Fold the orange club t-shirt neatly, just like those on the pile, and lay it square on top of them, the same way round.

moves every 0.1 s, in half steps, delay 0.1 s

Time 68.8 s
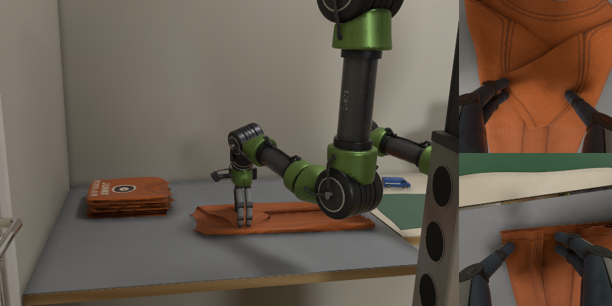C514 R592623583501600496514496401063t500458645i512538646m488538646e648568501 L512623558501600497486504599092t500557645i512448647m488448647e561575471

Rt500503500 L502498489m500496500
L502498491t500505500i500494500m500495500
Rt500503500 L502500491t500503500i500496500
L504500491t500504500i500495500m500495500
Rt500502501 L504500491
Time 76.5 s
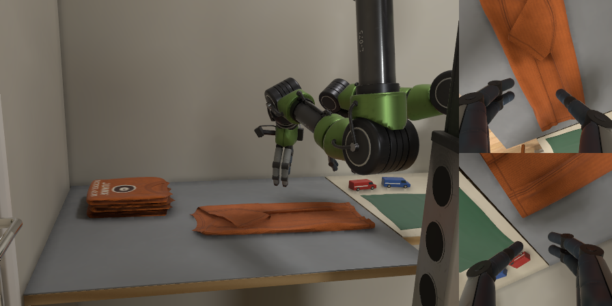C514 R592598597495594532406485530037t500473645i512527646m488527646e633530518 L540592553499600507532494594067t500542646i512458647m488458646e568548453

R504510509508542519500t500499500i500501500m500501500 L528506496502512500500t500499500m500501500
R504510507508542519500t500500501i500499500m500499500 L528506496502512502500t500496500i500503500m500504500
R504510507508542519500t500499500i500501500m500501500 L530506495502512502500t500498500m500503500
R504510507506542519500t500503499i500498500m500498500 L530506495502514502500t500496500i500504500m500503500
R504508507507540521500t500501500 L530506495500514502500t500498500m500502500
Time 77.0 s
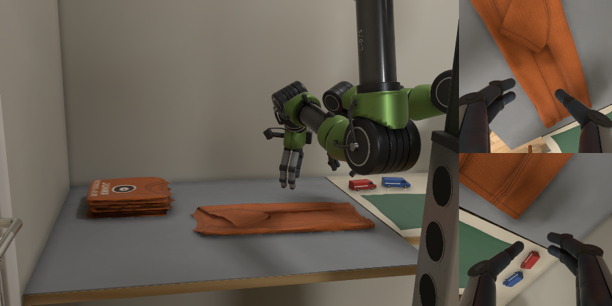C514 R592600599494592539420472554037t500473645i512527646m488527646e634530519 L546594552499600508540493591062t500540646i512461647m488461646e568547451

R504508507507540521500t500503500i500499500 L532506495500514502500t500496500m500503500
R503508505507540521500t500500501i500499500 L534504496500514502500t500498500i500502500
R503508505505540521500t500502500i500498500m500498500 L534504494502514502500t500496500i500503500m500503500
R503508505503540524500t500499500i500501500m500501500 L534504494502514500500t500498500i500503500m500503500
R503508505503538524500i500499501m500500501 L534504494502514500500t500496500i500503500m500503500
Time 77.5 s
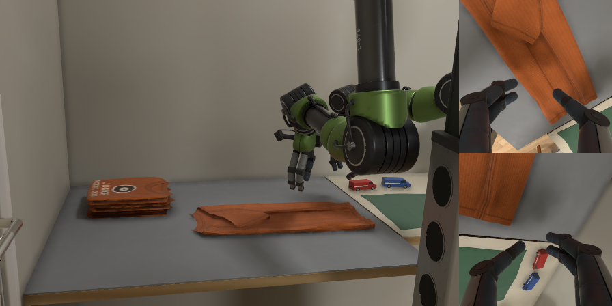C514 R592602601493589546448457574032t500476645i512525646m488524646e637532519 L553595552498600509550493586053t500535646i512465647m488465647e566546448

R503510503503538522500t500499500 L532504497502514502500t500498500i500503500m500503500
R502510502501538522500m500499500 L534506496502516502500t500496500
R502508502499538523500 L534506496502516502500t500499500i500503500m500503500
R502508502499538523500 L534506494500516502500t500496499
R502508500497536521500 L534504494500516502500t500499500i500503500m500503500
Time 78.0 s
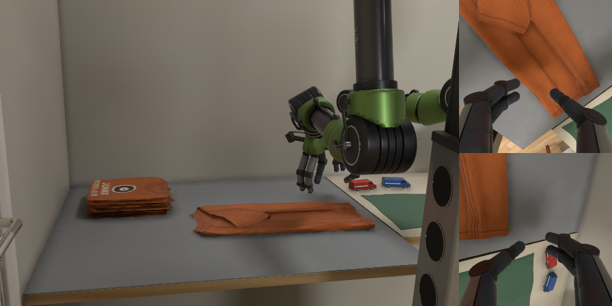C514 R592604602492587549475451583032t500475645i512524647m488524647e640533519 L559596551498599511559492581047t500532646i512468647m488468647e565546446

R502508498497536521500 L534504494500516502500t500496499i500503499
R501508496494536520500 L534506496500516502500t500499500i500503500m500503500
R501508496494536520500 L534506496502516502500t500497500i500502500
R501508496492536520500 L534506496502516502500t500499500i500502500m500502500
R501508496492536520500 L534506496500516502500t500497500i500502500m500502500
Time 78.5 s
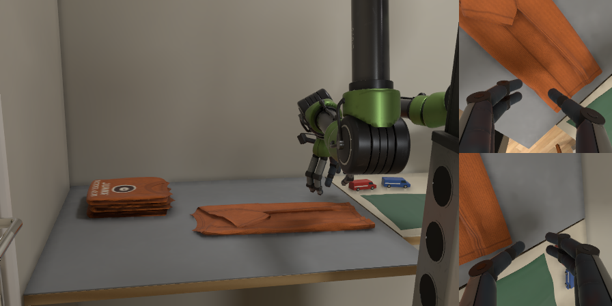C514 R592607602492587548509453588032t500475645i512524647m488524647e643535518 L567598551498599512569493572039t500528645i512472647m488472647e562546445

R501506496490536519500 L534506496500516502500t500500501i500502500
R501506494490538519500 L533506499500516502500t500497500i500502500m500503500
R501508494488538517500 L533508499500516502500t500499500i500500501m500501500
R500508492488536517500 L533508499500516500500t500500499i500501500
R500506492487534515500 L531508499500514500500t500501500
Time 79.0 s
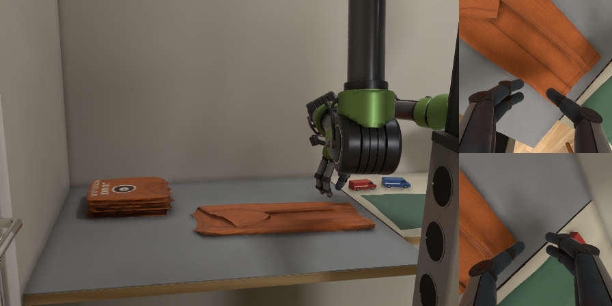C514 R592608601493590543539463584032t500475645i512524647m488524647e645535518 L573600551498599512577494563035t500526645i512473647m488474647e559546446

R501504494492524510500 L522506499500510500500
R501502496
R502500498498504502500
L502498498
hold
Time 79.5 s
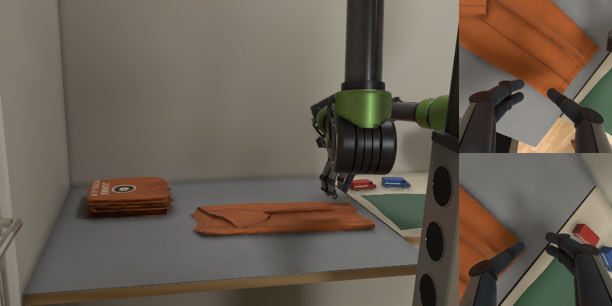C514 R592609600493591540549468581032t500475645i512524647m488524647e646535518 L576601551498599512580494560036t500527645i512474647m488474647e558546447

hold
R501502496495512505500 L510502500500506502500
R500504492490524509500 L518506500500512502500
R500506490486534511500 L527510500500516502500t500499500i500501500m500501500
R497506488484538512500 L529514500500516502500
R499506488482538512500 L529514500500516502500
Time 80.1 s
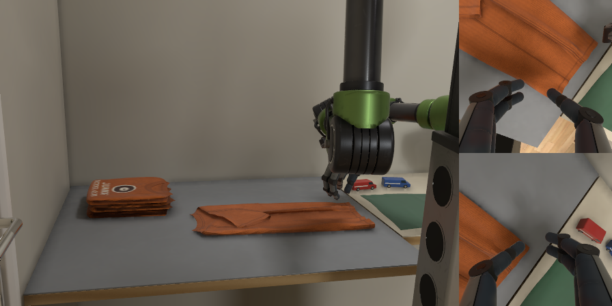C514 R592610599494593535561475575032t500475645i512524647m488524647e646536518 L579602551498599512584495555035t500527645i512474647m488474647e557547449

R499506488482538510500 L529516500498516502500
R499506488481538508500 L529518500498518500500i500501500
R499506488481538506500 L527518502498518500500
R499508486479538507500 L527520502498518500500
R499508486479540505500 L527520502498518502500
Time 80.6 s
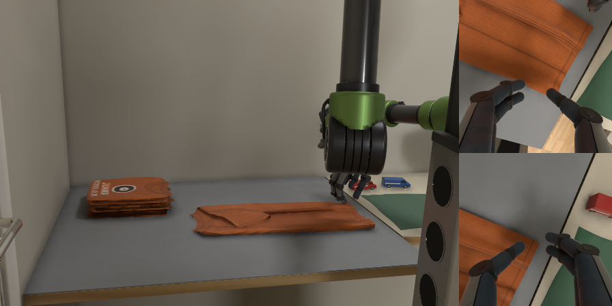C514 R591612597496597525580488559032t500475645i512524647m488524647e647535519 L584605551498599512589496545034t500526645i512475647m488475647e556548451

R498506484479540505500 L527522500498518502500t500499500m500501500
R498506484478538503500 L527522500498518502500
R498506482478538501500 L527524500498518500500
R496506482477538499500 L527522502498518500500
R496506482479536499500 L525522502498518500500
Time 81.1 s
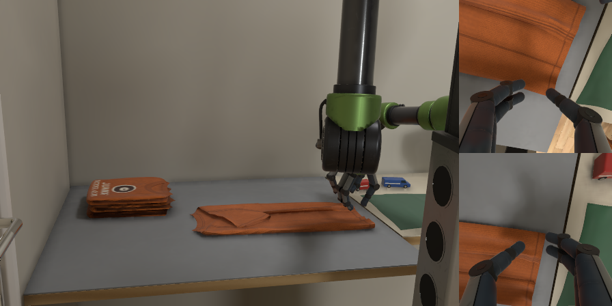C514 R591614593499600508595499532032t500475645i512524647m488524647e646534521 L590611552498599510595498531033t500525645i512476646m488476646e556549457

R497504486481532498500 L521520501498516500500
R499504486483526498500 L516516500498512500500
R499502488487518497500 L515512501498510500500
R500500492493512497500
hold
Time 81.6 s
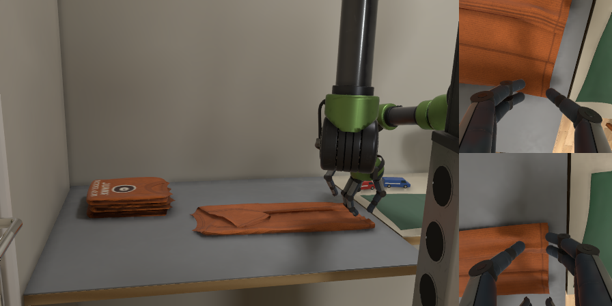C514 R590615591501600496599500513032t500475645i512524647m488524647e645533522 L594614553499600509597499522032t500525645i512476646m488476646e556549460

R502498498500502500500
hold
hold
R502504498 L500504498
R502508498 L500508498
R502514498 L500514498
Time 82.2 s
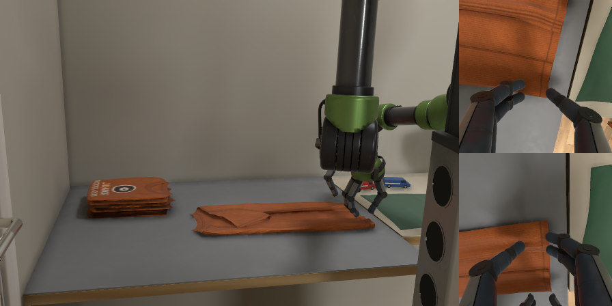C514 R590616590501600495599500511032t500475645i512524647m488524647e645533522 L594615553499600509598499521032t500525645i512476646m488476646e557549461

R502518498 L500520500498502500500
R501522496 L500524500
R499526496 L500528500
R499526496502500502500 L500528500
R499524496 L500526498
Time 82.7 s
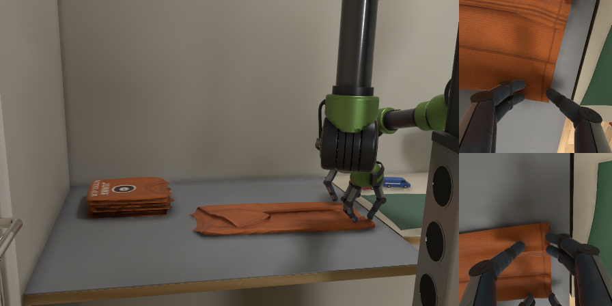C514 R590620590501600495599500511032t500475645i512524647m488524647e644532524 L594620553499600508598500520032t500525645i512476646m488476646e557549462

R502520498 L500520498498502500500
R502514498 L500514498
R502508498 L500510500
Ri500499500 L500506498500500500500
R499504496t500504499i500497499m500498499 L498506498t500496499i500503499m500502500
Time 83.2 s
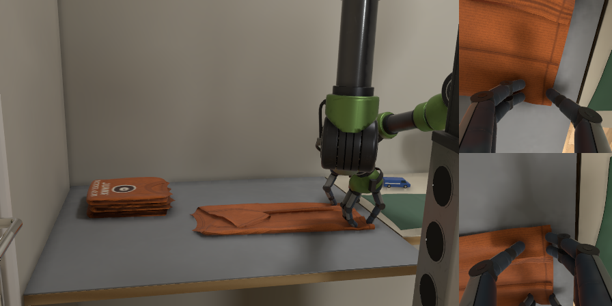C514 R590623590501600496599500511032t500475645i512524647m488524646e643530525 L594623553499600507598500519032t500525645i512476646m488476646e557550464

R497504497t500508498i500494499m500494499 L496506499t500491497i500507498m500506499
R495504497t500513496i500490498m500491498 L495506497t500485495i500511497m500511497
R495504497t500517494i500486496m500486496 L495504497t500481493i500515496m500515496
R497502495t500514494i500488496m500488496 L495504495m500512497
R497502495t500508497i500492498m500492498 L495502497t500492498i500508498
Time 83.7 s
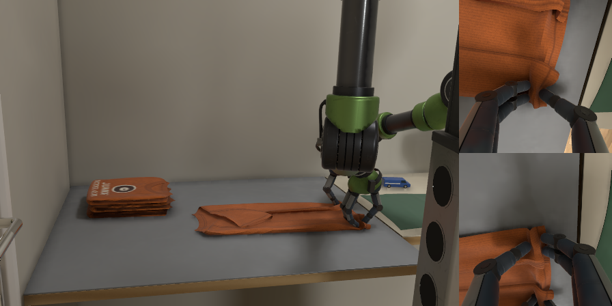C514 R589624590501600496599500511010t500487642i512514644m488515644e643530526 L593624553499600507598500519008t500511641i512486644m488486643e557550463

R497500495t500502500i500497500m500497500 L495500497t500497500i500504500m500505500
R495500497t500500502i500499501m500499501 L495502497t500498501i500503500m500503500
R495500497 L495502495t500499501i500502500m500503501
R495500497t500502500i500497500m500497500 L495502495
R495500497 L493504495i500502500
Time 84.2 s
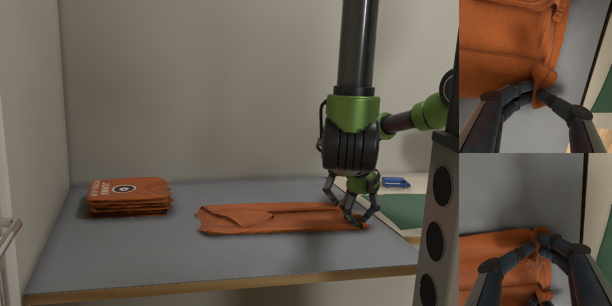C514 R588624590501600496599500511003t500491642i512510644m488511644e642529526 L592624553499600507598500519003t500510642i512489644m488489644e558550463

R493502495t500503499i500496499m500495499 L493504495t500496499i500503499
Rt500504499i500495499 L493504495t500495498i500504499m500503499
R495502495t500506498i500494498m500494498 Lt500493498i500505499m500505499
R495502497t500509496i500492497m500492497 L493504495t500490496i500507497m500507497
R495502497t500512495i500489496m500489496 Lt500487494i500510496m500509496
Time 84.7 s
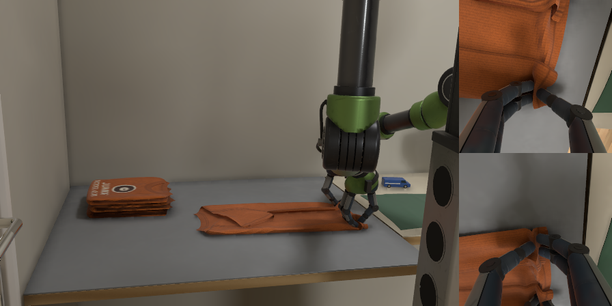C514 R587624589500600496599500511001t500491642i512509644m488510645e641529526 L591624553499600507598500519002t500510642i512490645m488491644e558550462

R495502497t500514493i500488495m500487495 L493506495t500485493i500512495m500511496
R495502495t500515492i500487494m500486494 L493506495t500484492i500513494m500512495
R495502495t500516492i500486494 L493506495t500483491i500514494m500513494
R495504495m500485494 L493506495m500514494
R495504495 L493506495
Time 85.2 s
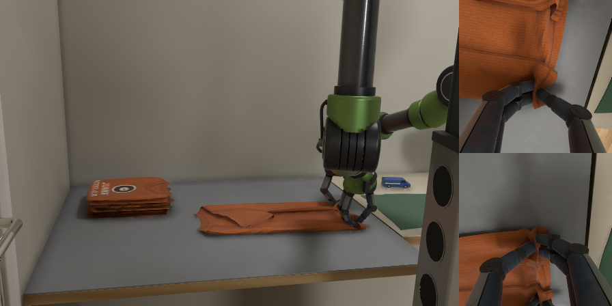C514 R586624589500600496599500511000t500493641i512509644m488510645e640528527 L590624552499600507598500519001t500509642i512491645m488491644e558550462

R495504495i500485494m500485493 L493506495
hold
hold
hold
hold
hold
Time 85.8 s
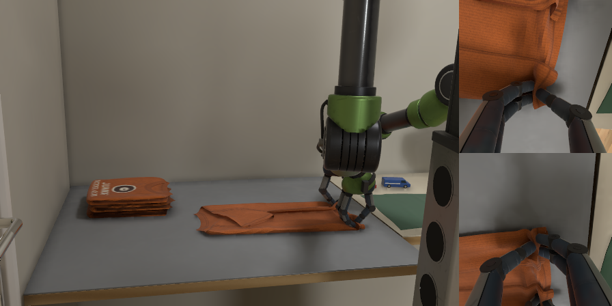C514 R585624589500600496599500511000t500492642i512508645m488509645e640527527 L589624552499600507598500519001t500509642i512491645m488491644e558549462

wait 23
R500496498 L497498497
R497490497498498500500 L495492497502500502500
R495480497496498499500m500485493 L493482495504498501500t500483491
R493470495496500499500t500516492 L493470495
R489458496496500499500i500486493m500485493 L490460494506498501500
R488454494496500499500 L488456494506498501500t500483492
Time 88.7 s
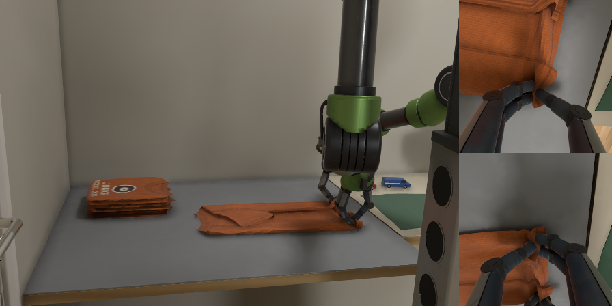C514 R583620589501600493599500511000t500494641i512507645m488509645e640529526 L587620552499600509598500520000t500508642i512491645m488491644e557549459

R487454495496500499500 L487456495506498501500
R483456496496500499500 L485456495506498501500i500514493
R479456497496500499500 L482458494504498501500t500483491i500515493m500515493
R476456495496500499500 L478458495505498503500
R474456494 L474458496505498503500
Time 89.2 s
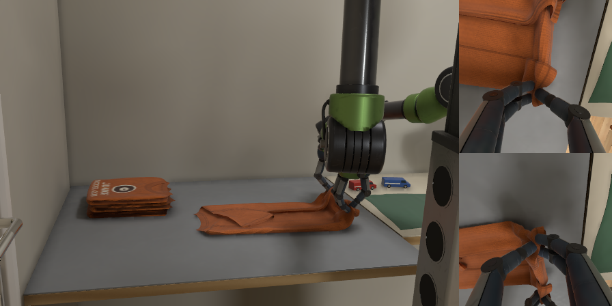C514 R579610588502600490599499511000t500494642i512507645m488509645e639528525 L583610551498599514598499522000t500507642i512491645m488491645e558548454

R474460494496500501500 L474460494504498501500
R474464494 L474464494504498501500
R474468494 L474468494
R478474495498500500500 L478474495504500501500
R483480496 L483482496
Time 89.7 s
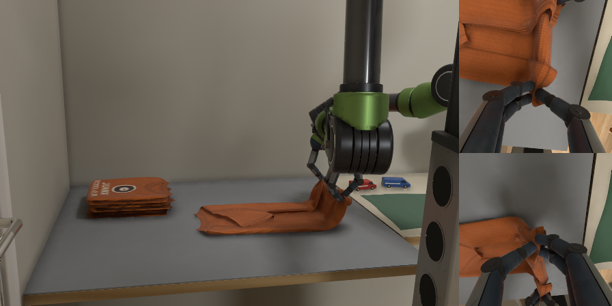C514 R574604587502599488599500511000t500494642i512507645m488509645e637528525 L578604551497599516597499523000t500507642i512491645m488491645e559548451

R491488498 L491488496
hold
hold
R502498498
hold
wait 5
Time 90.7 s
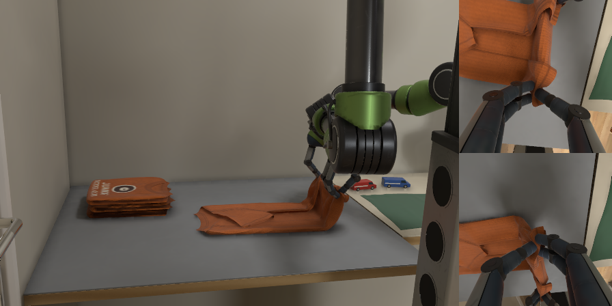C514 R572602587502599488599500511000t500494642i512507645m488509645e635527526 L576602550497598517597499522000t500507642i512491645m488491645e559547450

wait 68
R495492497 L495492497
R488484494 L489486496502498500500
R478474495502500500500 L480476494
R472468492 L472470494
R463462492 L463464492502498502500
R459458491 L457460491504498501500
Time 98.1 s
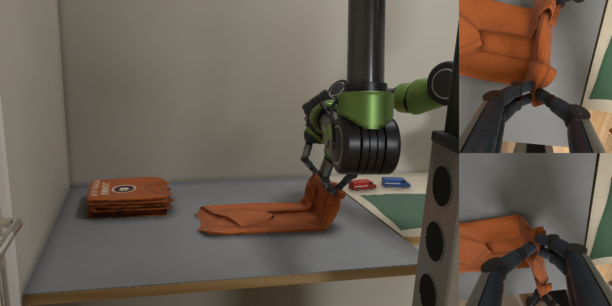C514 R569599587502599488599499511000t500494642i512507645m488509645e634526526 L573599550497598518597499523000t500507642i512491645m488491645e561547449

R453458490 L455458490
R450458489502500502500 L453460490502498502500
R450460489 L451462491502498502500
R448462489 L450464489502500502500
R446464490502500502500 L448464489502500502500
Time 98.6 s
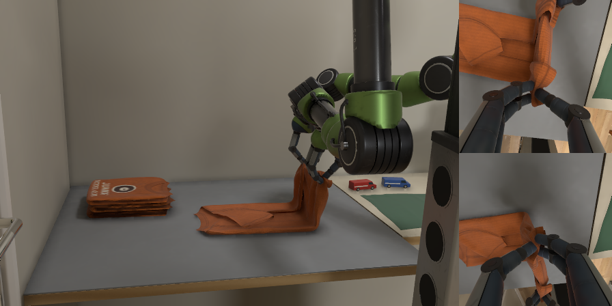C514 R557589585501599490599500511000t500494642i512507645m488509645e627522526 L562590548497598520597498525000t500507642i512491645m488491645e566547449

R446466490 L448466489502500502500
R449468491 L451470491
R455474490502500500500 L455474492
R463478492 L464478494
R474484494 L472484494
